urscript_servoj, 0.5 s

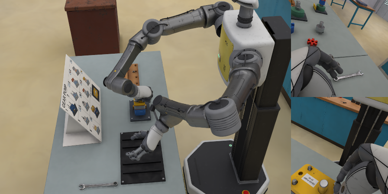R joints 94 6 -107 47 -52 106 48, 529 42 116, 5 -34 -94, -98 -19 2, 0, tips 18 40 123, 19 62 124, 7 47 73, -11 44 65. L joints 81 83 -100 127 -153 72 7, 596 383 157, 76 -27 -59, -18 -96 21, 68, tips 12 -9 134, 26 -93 135, 7 -93 135, -11 -44 71. Torso joints 765. Base. Camera 554 1336 1279, -2 -75 -66, -100 6 -3
servoj([1.6338, 0.1044, -1.8600, 0.8273, -0.9120, 1.8472, 0.8440]) # right
rq_move(255) # right
set_thumb([0.018, 0.040, 0.123]) # right
set_index([0.019, 0.062, 0.124]) # right
set_middle([0.007, 0.047, 0.073]) # right
set_ring([-0.011, 0.044, 0.065]) # right
servoj([1.4126, 1.4408, -1.7408, 2.2112, -2.6772, 1.2576, 0.1302]) # left
rq_move(89) # left
set_thumb([0.012, -0.009, 0.134]) # left
set_index([0.026, -0.093, 0.135]) # left
set_middle([0.007, -0.093, 0.135]) # left
set_ring([-0.011, -0.044, 0.071]) # left
set_torso([0.765])
set_base([0.000, 0.000, 0.0000])

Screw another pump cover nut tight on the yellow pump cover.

servoj([1.5761, 0.1681, -1.8074, 0.8137, -0.8013, 1.7870, 1.1058]) # right
set_thumb([0.018, 0.039, 0.123]) # right
set_index([0.019, 0.063, 0.124]) # right
set_middle([0.007, 0.047, 0.074]) # right
servoj([1.4110, 1.4450, -1.7417, 2.2113, -2.6797, 1.2522, 0.1307]) # left
rq_move(88) # left
set_thumb([0.011, -0.008, 0.134]) # left
set_ring([-0.011, -0.043, 0.071]) # left
